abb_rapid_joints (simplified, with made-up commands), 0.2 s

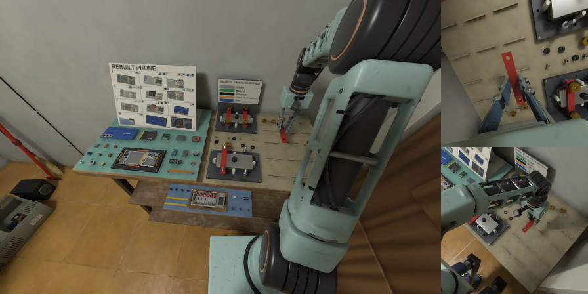R joints 16 25 0 94 0 60 -11, 517 -146 93, 1 -1 -100, 10 99 -1, 21. Torso joints 290. Base. Head 0 49. Camera -2 135 559, 66 0 -75, 0 -100 0
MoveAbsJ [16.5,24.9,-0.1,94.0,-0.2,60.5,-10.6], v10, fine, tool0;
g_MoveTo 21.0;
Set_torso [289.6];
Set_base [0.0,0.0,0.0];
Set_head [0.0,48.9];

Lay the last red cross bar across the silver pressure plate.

MoveAbsJ [13.1,18.6,0.7,102.9,-0.4,58.4,-6.5], v300, fine, tool0;
g_MoveTo 0.2;
Set_base [0.0,-0.1,0.0];
